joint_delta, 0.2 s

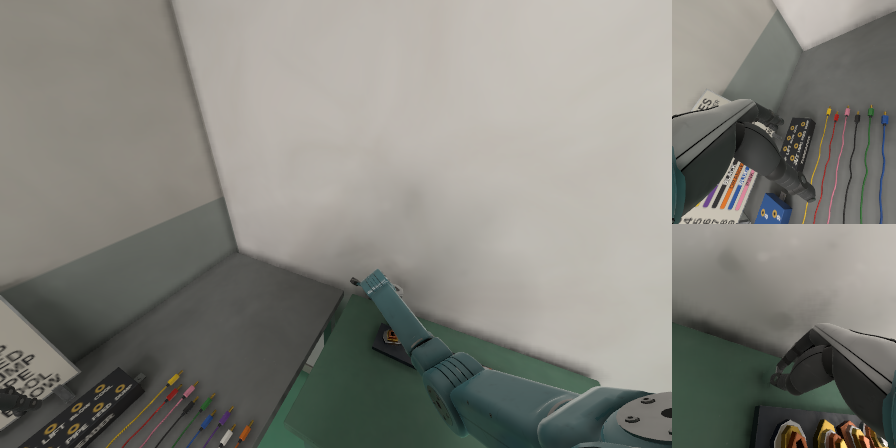R joints 28 13 -2 65 -23 -81 75, 508 -427 46, 0 -1 -100, 25 -97 1, 0, tips 15 36 124, 16 59 125, 7 44 70. L joints 110 82 -122 129 50 -55 61, 409 341 257, 0 0 -100, -100 0 0, 96, tips 15 12 123, 21 -106 124, 4 -106 125. Torso joints 468. Base. Head -25 30. Camera 108 -38 691, 79 -37 -50, -42 -91 0

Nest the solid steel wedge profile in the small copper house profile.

R499501501514501489494499t502514495i503487495m500500497 B500500500 E501501
